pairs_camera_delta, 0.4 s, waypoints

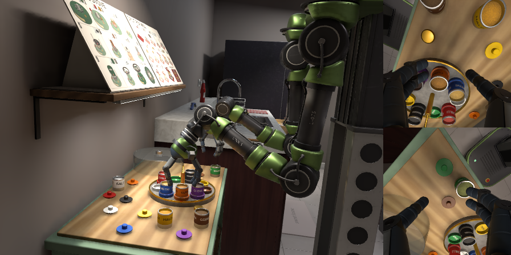R 89 113 1408, -5 98 17, 72 15 -68, 64, tips 0 -41 145, 12 40 146, -12 40 147. L -32 185 1013, -6 98 18, -96 -1 -27, 64, tips 0 41 145, 12 -40 147, -12 -40 146. Base. Camera 477, 5 -98 -18

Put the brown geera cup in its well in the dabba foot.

R: position x=+0 y=+0 z=+0 rotation rx=+0.1 ry=+0.0 rz=+0.0 grip=+1 thumb thumb_x=+0 thumb_y=-1 thumb_z=+0 index index_x=+0 index_y=-1 index_z=+0 middle middle_x=+0 middle_y=+1 middle_z=+0 | L: position x=+65 y=+36 z=-104 rotation rx=-0.5 ry=+5.4 rz=+1.1 grip=+1 thumb thumb_x=+0 thumb_y=+0 thumb_z=+0 index index_x=+0 index_y=+0 index_z=+0 middle middle_x=+0 middle_y=+0 middle_z=+0 | base forward=+0 left=+0 turn_left=+0.0
